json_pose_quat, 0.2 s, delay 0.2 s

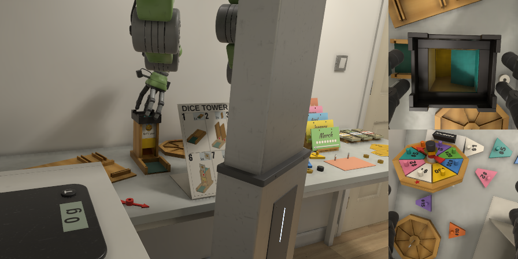R 174 -531 313, 9 -32 -94, -97 18 -16, 126, tips 18 -74 147, 18 74 147, -18 74 147, -18 -74 147. L 456 -148 195, 15 30 -94, 90 -43 1, 103, tips 19 59 147, 18 -60 147, -18 -59 147, -18 59 147. Base. Camera -418 687 460, 59 -77 -26, -78 -62 6
{"right": {"position": [0.174, -0.531, 0.313], "rotation": [0.068, 0.621, -0.765, 0.157], "gripper": 0.126, "thumb": [0.018, -0.074, 0.147], "index": [0.018, 0.074, 0.147], "middle": [-0.018, 0.074, 0.147], "ring": [-0.018, -0.074, 0.147]}, "left": {"position": [0.456, -0.148, 0.195], "rotation": [0.086, -0.832, -0.529, -0.146], "gripper": 0.103, "thumb": [0.019, 0.059, 0.147], "index": [0.018, -0.060, 0.147], "middle": [-0.018, -0.059, 0.147], "ring": [-0.018, 0.059, 0.147]}, "base": [0.000, 0.000, 0.000]}

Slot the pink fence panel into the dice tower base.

{"right": {"rotation": [0.068, 0.620, -0.765, 0.158]}, "left": {"position": [0.449, -0.108, 0.215], "rotation": [-0.076, -0.822, -0.557, -0.088], "gripper": 0.079, "thumb": [0.019, 0.050, 0.147], "index": [0.018, -0.043, 0.147], "middle": [-0.018, -0.042, 0.147], "ring": [-0.018, 0.040, 0.147]}}
